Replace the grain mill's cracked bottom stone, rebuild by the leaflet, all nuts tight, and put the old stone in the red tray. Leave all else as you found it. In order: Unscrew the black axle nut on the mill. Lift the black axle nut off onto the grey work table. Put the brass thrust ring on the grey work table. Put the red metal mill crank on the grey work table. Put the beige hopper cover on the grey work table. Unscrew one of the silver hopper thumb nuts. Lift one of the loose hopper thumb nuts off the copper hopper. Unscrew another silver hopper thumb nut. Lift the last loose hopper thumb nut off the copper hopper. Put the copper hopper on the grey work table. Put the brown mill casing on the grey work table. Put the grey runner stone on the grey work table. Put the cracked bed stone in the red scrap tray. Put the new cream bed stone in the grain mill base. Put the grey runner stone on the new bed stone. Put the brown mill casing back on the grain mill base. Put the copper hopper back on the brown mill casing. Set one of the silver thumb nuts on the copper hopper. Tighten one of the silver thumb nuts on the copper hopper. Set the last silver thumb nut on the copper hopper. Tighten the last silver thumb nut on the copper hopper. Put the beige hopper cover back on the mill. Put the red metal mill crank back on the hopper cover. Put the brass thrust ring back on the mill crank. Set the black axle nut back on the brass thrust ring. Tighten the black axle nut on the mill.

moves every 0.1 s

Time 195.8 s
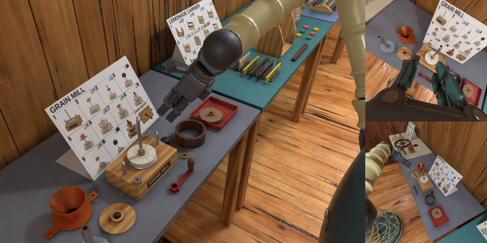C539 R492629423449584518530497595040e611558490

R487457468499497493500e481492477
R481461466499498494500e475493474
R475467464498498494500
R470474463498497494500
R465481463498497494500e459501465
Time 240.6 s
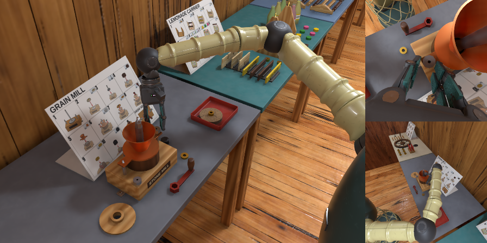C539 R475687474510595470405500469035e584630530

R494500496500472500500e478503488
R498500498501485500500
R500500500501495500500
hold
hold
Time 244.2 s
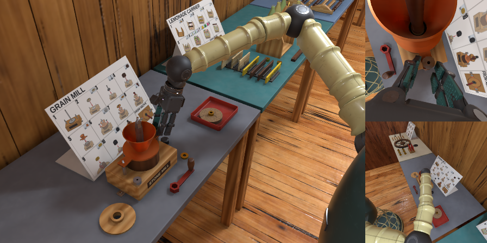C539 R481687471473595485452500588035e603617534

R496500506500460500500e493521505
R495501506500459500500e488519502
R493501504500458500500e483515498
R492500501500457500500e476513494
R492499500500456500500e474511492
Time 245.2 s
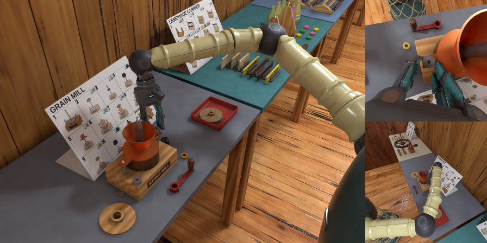C539 R474688473516595473413500451035e580631527

R499499499500491500500
hold
hold
hold
hold
R500500499501500500465
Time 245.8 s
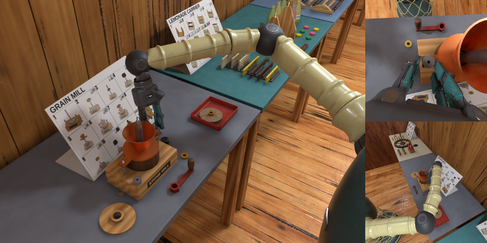C539 R474687472518595474417500444035e578631526

hold
hold
R500499500
R501499500500504500500
R504499501500523500500
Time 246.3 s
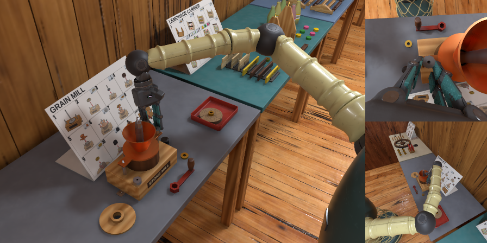C539 R474688473517595474416500446026e579630526

R508499502500542500500e531497517
R509499502500548500500e536496518
R509499501500547499500e533492514
R509499499500545499500e530490511
R508499497500544499500e527488508
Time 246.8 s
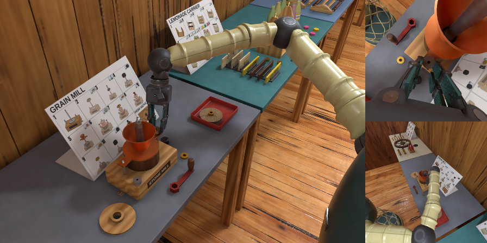C539 R478688473491595470404500527025e596627534

R507499496500542499500e521485504
R506499495500541499500e516484501
R505499494500540499500e511482498
R504499493500539499500e506480495
R503499493500539499500e501478492
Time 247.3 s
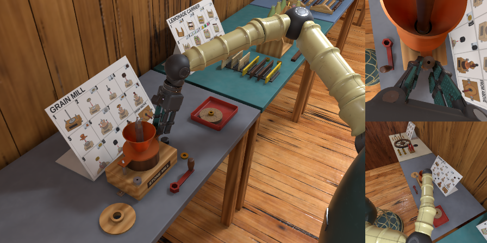C539 R481688471473595485451500587025e603618534

R502499492500539499500e496476489
R501499492500538500500e492476486
R501499492499533500500e490479486
R500499494499526500500e489483487
R500499496500515500500e493490492
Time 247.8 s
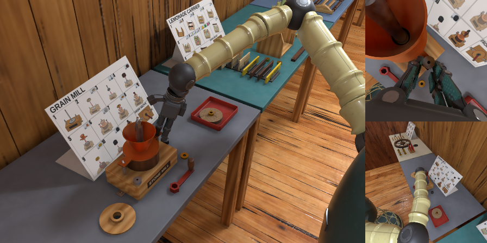C539 R482688468469595505515500599025e599606527

R500499497500505500500
hold
hold
R501499502499483500514
R501499505499466500510e514522517
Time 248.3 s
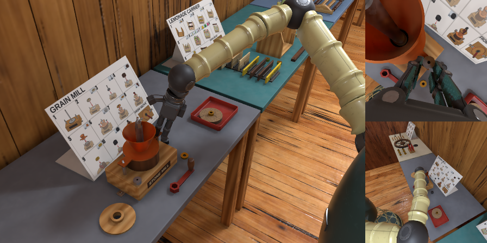C539 R482688467469595503510500599030e600606528

R500499508500460500500e512526517
R498500508500460500500e508525514
R497501506500460500500e503524511
R496500506500460500500e498522508
R495500506500460500500e492520504
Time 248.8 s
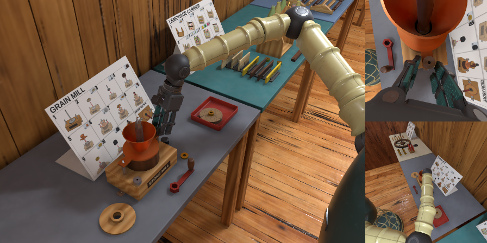C539 R481687471476595481439500579035e603619535

R495500505500459500500e487518501
R494500504500458500500e484516499
R492500502500457500500e477514495
R491501501500456500500e473513492
R491501500500454500500e471510489
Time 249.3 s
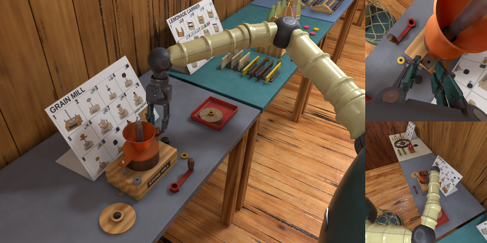C539 R477687473497595470401500512035e593628533

R492500498500452500500e466507485
R493499497500456500500e470505485
R494500496500467500500e476503487
R496500497500480500500e485502491
R499499499500491500500
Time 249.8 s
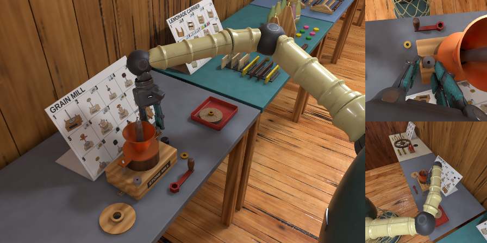C539 R474688472517595474416500446035e579630526

hold
hold
hold
R500500499500500500465
hold
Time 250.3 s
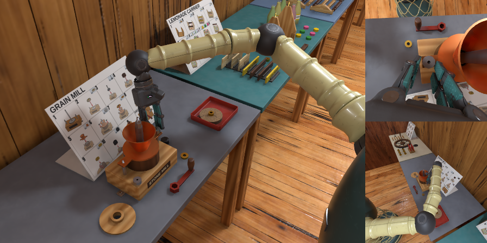C539 R474688472518595474417500444029e578631526

hold
R500500500
R502500500501512500500
R506500502501533500500
R508500502500547500500e533494517
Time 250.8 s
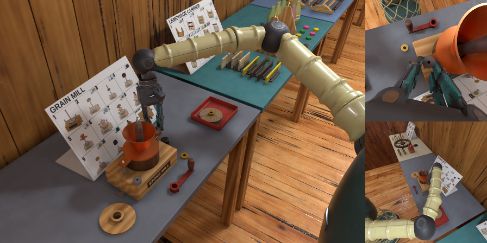C539 R475688473508595470403500474025e583629529

R509500501500548500500e533495516
R509500499500546499500e532492513
R508500498500545499500e528489509
R507500496500543499500e523487506
R506500495500542499500e519485503
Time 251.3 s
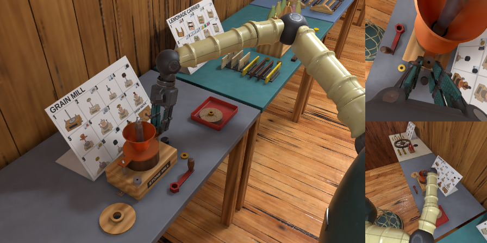C539 R480688472482595475418500557025e599624535

R505500494500541499500e513482499
R504500493500539499500e508481496
R503500492500539499500e503479493
R502500492500539499500e498477490
R501500491499539499500e493476487
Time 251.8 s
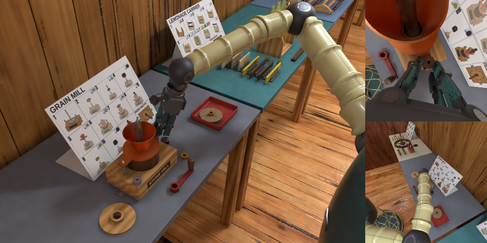C539 R482688469469595494480499598025e603613532

R500500492499536499500e489477485
R500500493499529499500e488481486
R500499494499521499500e491487490
hold
R500499498499502500500
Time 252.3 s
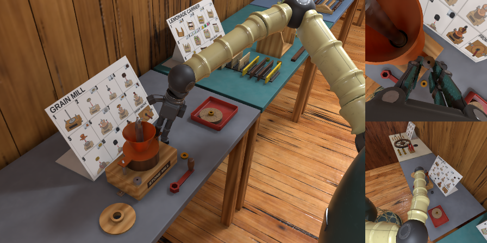C539 R482688467470595506520500598025e599604526

hold
hold
R500500501500483500514
R500500505499466500510e514522517
R500500506499460500500e512528518
